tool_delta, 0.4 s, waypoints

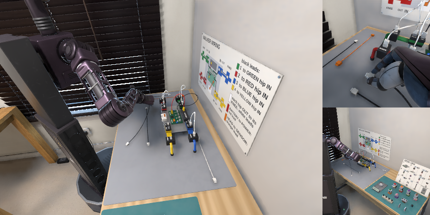R -129 561 823, -16 82 56, 97 3 24, 2, tips 14 29 105, 13 50 106, 5 38 53, -9 36 47, -18 35 43. Base. Camera 646, -5 60 80, 100 8 0

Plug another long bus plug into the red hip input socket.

R525496496510489460498t501511496i502489496m500500501r500500500l501499501 B500500500
